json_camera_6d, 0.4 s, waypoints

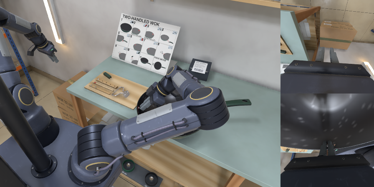R 14 62 917, -62 60 51, 2 66 -75, 4. L -513 -201 1180, 16 53 83, -85 -35 39, 18. Base. Camera 746, 0 -74 -67
{"right": {"position": [0.014, 0.062, 0.917], "rotation": [0.787, 0.455, 0.416, 0.015, 0.660, -0.751], "gripper": 0.004}, "left": {"position": [-0.513, -0.201, 1.180], "rotation": [-0.494, 0.774, -0.395, -0.854, -0.349, 0.386], "gripper": 0.018}, "base": [0.000, 0.000, 0.000]}

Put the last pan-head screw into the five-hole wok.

{"right": {"position": [0.035, 0.029, 0.889], "rotation": [0.784, 0.454, 0.423, 0.021, 0.662, -0.749], "gripper": 0.014}, "left": {"position": [-0.513, -0.201, 1.180], "rotation": [-0.494, 0.775, -0.395, -0.855, -0.348, 0.386], "gripper": 0.018}, "base": [0.000, 0.001, 0.000]}
